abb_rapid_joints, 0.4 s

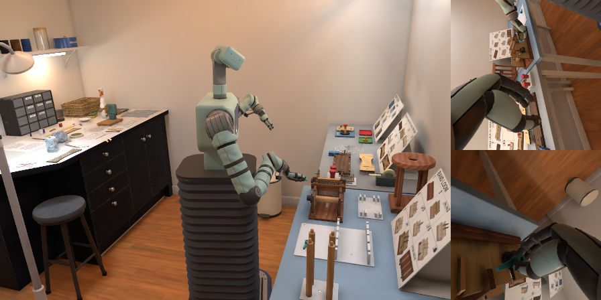R joints 22 21 -62 117 12 -78 -49, 389 10 94, 97 -4 -24, -13 73 -67, 8, tips 13 28 104, 19 49 105, 5 48 105. L joints -27 37 56 123 130 -109 -54, 234 486 222, 50 18 -85, -37 93 -3, 23, tips 13 -22 105, 20 -57 106, 6 -57 105. Torso joints 338. Base. Camera 236 -1624 818, -13 94 -33, 99 11 -6
T_ROB_R: MoveAbsJ [22.4,21.1,-61.8,116.5,11.7,-77.8,-48.7], vmax, fine, tool0;
T_ROB_R: g_MoveTo 8.1;
T_ROB_R: Set_thumb [13.2,28.2,104.4];
T_ROB_R: Set_index [19.4,49.3,104.9];
T_ROB_R: Set_middle [5.2,48.5,105.2];
T_ROB_L: MoveAbsJ [-26.9,37.2,55.6,123.3,129.8,-109.0,-53.8], vmax, fine, tool0;
T_ROB_L: g_MoveTo 22.8;
T_ROB_L: Set_thumb [12.6,-21.7,104.7];
T_ROB_L: Set_index [20.4,-57.0,105.8];
T_ROB_L: Set_middle [5.6,-57.0,105.3];
Set_torso [337.6];
Set_base [0.0,0.0,0.0];

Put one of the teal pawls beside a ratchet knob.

T_ROB_R: MoveAbsJ [20.2,8.6,-64.6,100.9,-18.4,-68.1,-34.8], vmax, fine, tool0;
T_ROB_R: g_MoveTo 0.0;
T_ROB_R: Set_thumb [13.5,38.3,101.1];
T_ROB_R: Set_index [18.7,45.9,104.0];
T_ROB_R: Set_middle [5.4,43.0,102.6];
T_ROB_L: MoveAbsJ [-26.9,37.2,55.6,123.4,129.8,-108.9,-53.7], vmax, fine, tool0;
T_ROB_L: Set_thumb [12.5,-21.4,104.8];
T_ROB_L: Set_index [20.4,-56.9,105.8];
T_ROB_L: Set_middle [5.5,-57.3,105.3];
Set_base [0.1,0.0,0.0];
